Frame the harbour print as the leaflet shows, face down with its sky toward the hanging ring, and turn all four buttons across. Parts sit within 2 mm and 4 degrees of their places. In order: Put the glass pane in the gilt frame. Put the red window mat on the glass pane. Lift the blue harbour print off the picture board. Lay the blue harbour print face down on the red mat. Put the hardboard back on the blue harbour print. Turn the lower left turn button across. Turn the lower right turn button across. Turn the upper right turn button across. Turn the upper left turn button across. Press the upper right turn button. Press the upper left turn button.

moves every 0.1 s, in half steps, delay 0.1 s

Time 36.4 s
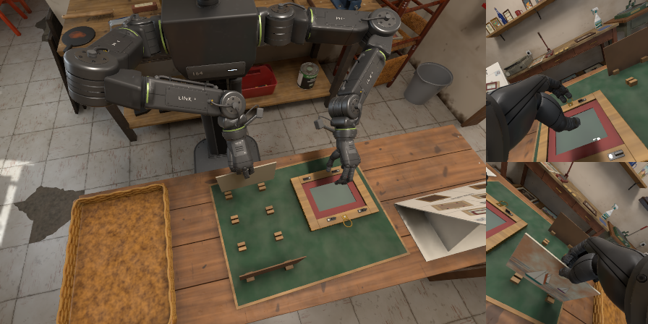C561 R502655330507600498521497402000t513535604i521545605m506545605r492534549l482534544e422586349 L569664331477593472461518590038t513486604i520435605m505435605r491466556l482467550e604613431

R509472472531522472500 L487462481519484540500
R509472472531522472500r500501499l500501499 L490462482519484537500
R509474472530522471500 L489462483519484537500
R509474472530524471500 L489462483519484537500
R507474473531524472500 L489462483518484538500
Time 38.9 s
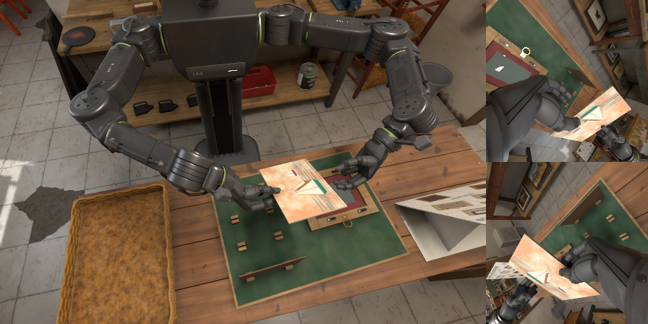C561 R518627301596510525501592460000t513535604i521545605m506545605r492535547l482535542e415610345 L556626311405508471481408535038t513486604i520435605m505435605r491466556l482467550e599606409

hold
hold
L490498501t500496500i500503500m500502500
L479500498t500494500i500505500m500505500
L466502494499500501500
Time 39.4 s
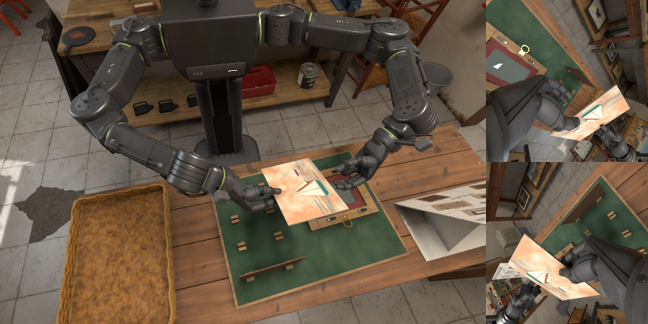C561 R519626301597507524502593462000t513535604i521545605m506545605r492535547l482535542e415610345 L556626311405507471483408534035t513484604i520436605m505436605r491466556l482467550e599606409

L456502492t500496500i500505500m500505500
L456500492t500496500i500505500m500505500
L458498494i500505500m500505500
L472498497t500496500i500505500m500505500
Rt506531481i495483491r499501500 L482498498t500496500i500505500m500505500
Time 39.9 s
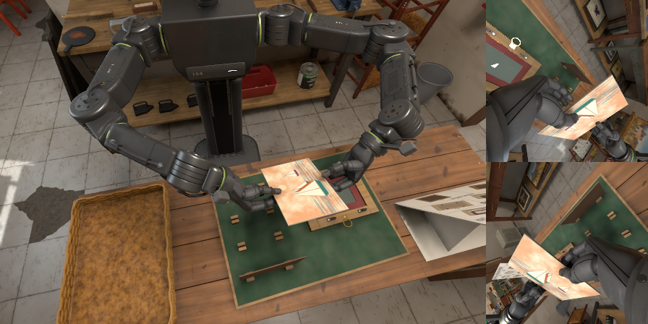C561 R519626301597507524502593462000t513535604i521545605m506545605r492535547l482535542e415610345 L547627309405506471483408535021t513478604i520444605m505444605r491466556l482467550e598606406

Lt500496500i500505500m500505500
Lt500496500i500505500m500505500
Lt500496500i500505500m500505500
Lt500496500i500505500m500505500
Lt500496500i500505500m500505500
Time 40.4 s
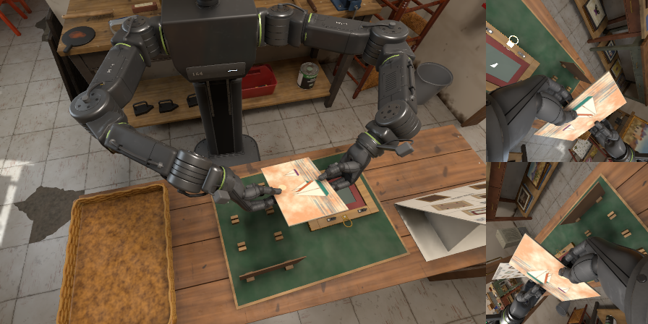C561 R519626301597507524502593462000t514535604i520545605m506545605r491536547l481535542e415610345 L546627309405506471483408535008t513472604i520451605m505452605r491466556l482467550e598606405

Lt500495500i500506500m500505500
Lt500495500m500505500
Lt500497500
Lt501487495i498507497m499506497r500500499l501500499
Lt503474486i496513493m499511492r500500497l501500498
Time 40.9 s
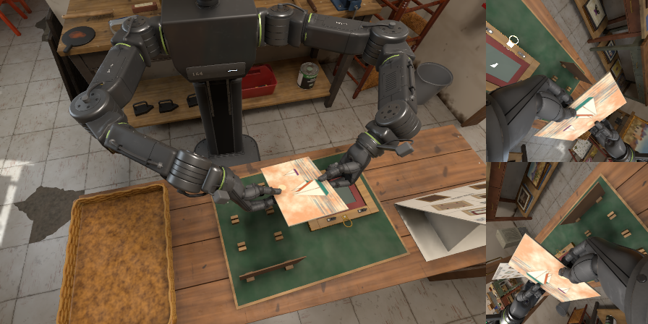C561 R519626301597507524502593462000t514535604i520545605m506545605r491536547l481535542e415610345 L546627309405506471483408535000t513469605i521456606m506457606r491466556l482467550e598606405

Lt505465478i495517490m498516488
Lt505467479i494516491l501500498
Lt505466480m501515491r500500498l501500498
Lt505468481i495517491m499515490r500500498
Lr500500498l500500498
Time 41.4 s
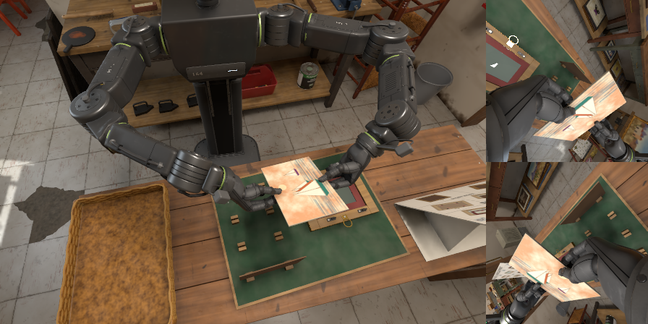C561 R519626301597507524502593462000t514535604i520545605m506545605r491536547l481535542e415610345 L546627309405506471483408535000t513467604i520457605m505457605r491466552l483467547e598606405

hold
Lr500500498l500500498
Rt504524487i497487494m498488493
Rt501509497i499495498m499496498
Rt500499500i499501500m499500500 L497498503r500499498l500499499
R494498503t499499500i498502500m499502500
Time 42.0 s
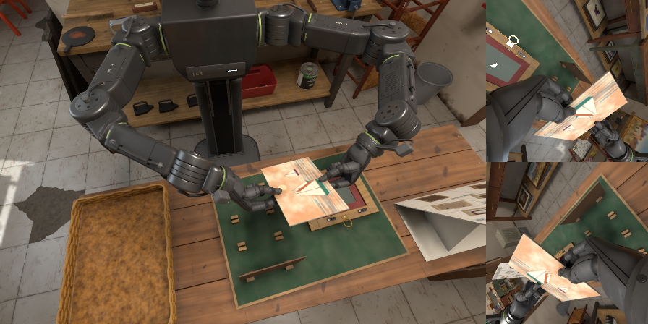C561 R519626301597507524502593462000t514534604i522545605m507545605r491536547l481535542e415610345 L546627309405506471483408535000t513467604i520457605m506457605r492467550l482467545e598606405

R490498501t500499500i500502500m500502500
R473496498t500499500i500502500m500502500
R453494492t500495500i500506500m500505500r500499501l500499501 L497498503499500499500r500499499l500499499
R436494489496496504500t499488500i499511500m500511500r500500503l501498502 L501502507494502491500
R427494491489490508500t499487500i499512500m500512500r500498505l500499503 L506506511489504483500
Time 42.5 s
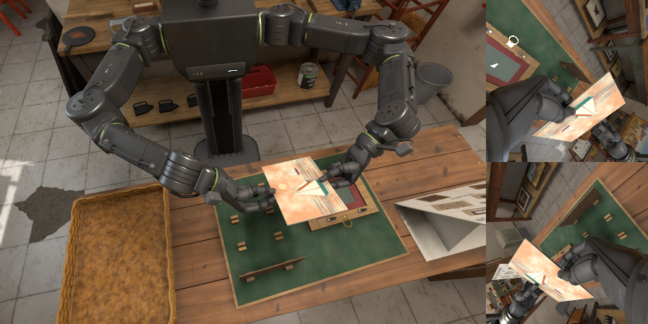C561 R514626300597508524502593462007t514530604i521550605m506549605r491536548l481535543e412610346 L546627309405507471483408535000t513467604i520457605m506457604r492465548l482466543e598606405

R431496495481484513500t499490500m499509500r500499503l501499505 L511512517483506474500
R441498499476478518500r501498503 L517518520476506467500
R449498502471476522500r501499503l500500503 L520520523474508464500
R452498505470474524500 L521520524472508463500
R452498505470474524500r500500502l500500501 L521520524474508462500
